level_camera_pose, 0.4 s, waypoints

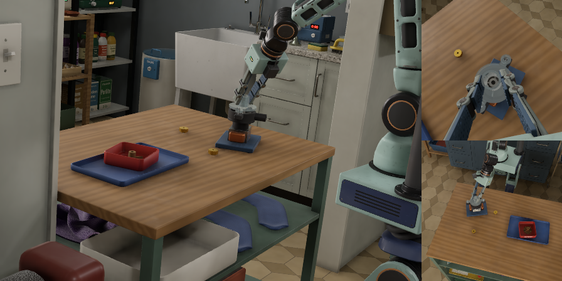R 143 444 1968, -27 83 48, 88 0 48, 32. Base. Camera 1469, 3 28 96, 100 -10 0
R536611742473583548588500548032 B500500500

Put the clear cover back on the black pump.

R536613742473583548587500549022
